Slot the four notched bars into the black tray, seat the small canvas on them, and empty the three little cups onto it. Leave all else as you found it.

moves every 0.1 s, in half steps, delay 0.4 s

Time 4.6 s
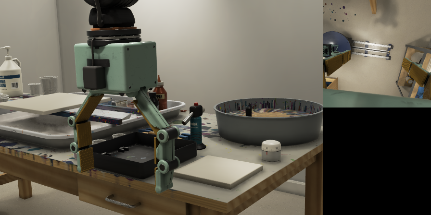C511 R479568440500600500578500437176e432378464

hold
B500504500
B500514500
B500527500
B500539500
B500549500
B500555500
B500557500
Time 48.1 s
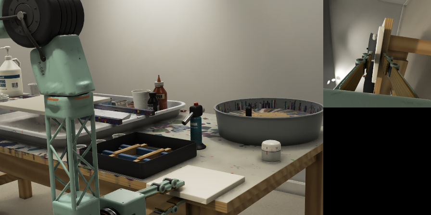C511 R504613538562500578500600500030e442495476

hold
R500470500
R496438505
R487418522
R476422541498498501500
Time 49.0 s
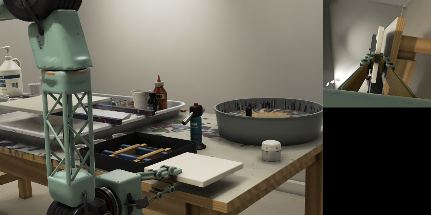C511 R502600541564503577498600498016e442482478

R448482584497496502500
R448482584497494502500
R447482583498496504500
R447480586496496505500
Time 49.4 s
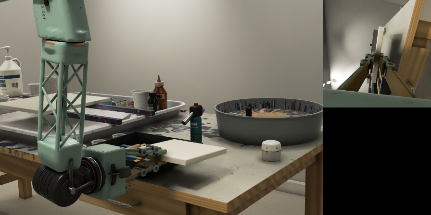C511 R491592557564508576495600494016e444468488

R447480586494496505500
R446484584492496506500
R446484584492496509500
R446486581490498510500
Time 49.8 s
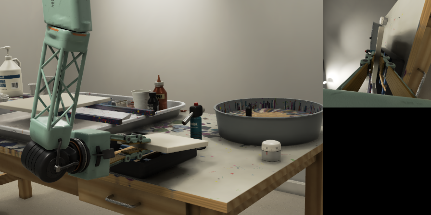C511 R479588575564513576491599490016e447461503

R450488573488498511500
R459490561489498508500
R477492535494498505500
R494498512
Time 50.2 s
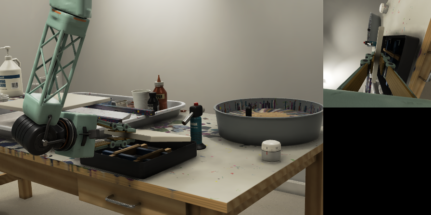C511 R467584593562523575485597482016e449453523

hold
hold
hold
hold
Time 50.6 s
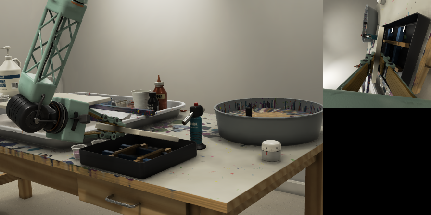C511 R459582604561532573480595475016e447443542

R501518502502498499500
R503536500
R504540499
R502530499500500500540
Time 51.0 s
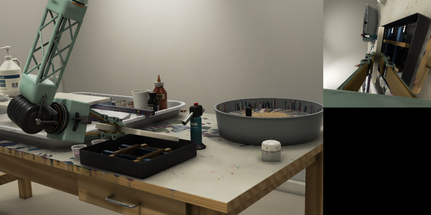C511 R460582603560532573480595475016e447444541

R500516500
R500506500
hold
hold
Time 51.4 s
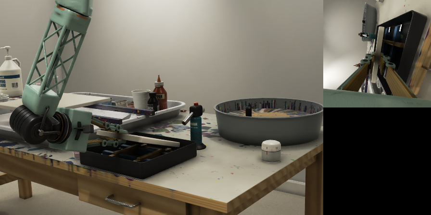C511 R461589604559530575481595476016e450451540

hold
R500500500498500501500
R501502502492500506500
R504504505487500510500
